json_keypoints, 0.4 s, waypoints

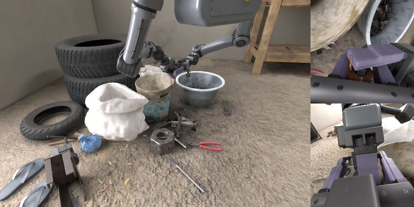R 339 -32 380, -17 97 -16, 98 16 -7, 71. L 350 -64 350, -1 -62 -78, 18 -77 61, 45. Base. Camera -543 572 777, 76 -40 -52, -49 -87 -4
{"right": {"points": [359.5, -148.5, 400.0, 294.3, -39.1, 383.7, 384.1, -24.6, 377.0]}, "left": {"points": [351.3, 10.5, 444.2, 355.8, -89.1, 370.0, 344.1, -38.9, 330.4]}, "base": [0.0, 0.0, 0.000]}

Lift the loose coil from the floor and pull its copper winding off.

{"right": {"points": [360.3, -147.9, 400.7, 299.0, -38.2, 383.9, 379.3, -24.6, 378.0]}, "left": {"points": [351.2, 5.3, 437.7, 355.5, -94.4, 363.5, 343.8, -44.1, 323.8]}, "base": [-0.4, 0.1, 0.000]}
